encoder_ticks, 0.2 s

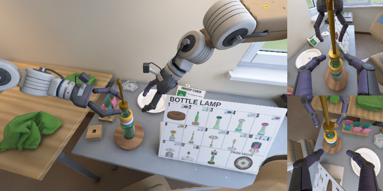R joints 126 44 -108 126 -49 13 -158, 375 -132 261, 19 49 -85, 93 -37 -1, 61, tips 0 -39 146, 0 39 147. L joints 78 20 -60 84 -67 26 141, 388 -34 267, -25 -85 -47, -96 29 -1, 48, tips 0 32 146, 0 -32 146. Torso joints 407. Base. Head -20 45. Camera 108 -28 578, 66 -24 -71, -34 -94 0
3487,2553,815,3486,1494,2195,248,61,0,-39,146,0,39,147,2930,2280,1369,3006,1285,2346,3647,48,0,32,146,0,-32,146,407,0,0,2048,1821,2559

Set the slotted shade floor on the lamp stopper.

3496,2595,803,3482,1461,2163,299,48,0,-35,145,0,32,146,2946,2304,1376,3001,1264,2375,3638,48,0,32,146,0,-32,146,407,0,0,2048,1823,2559
